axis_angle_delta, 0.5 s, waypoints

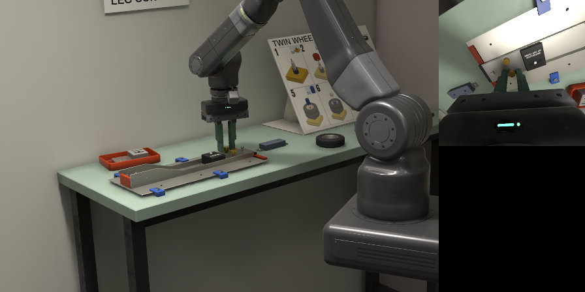R 533 -179 38, 0 0 -100, 68 74 0, 19. Camera -296 1410 535, 45 -85 -27, -89 -46 -5

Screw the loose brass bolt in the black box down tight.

position: 0.0 0.0 0.0; rotation: 0.00 0.00 1.00 60.4
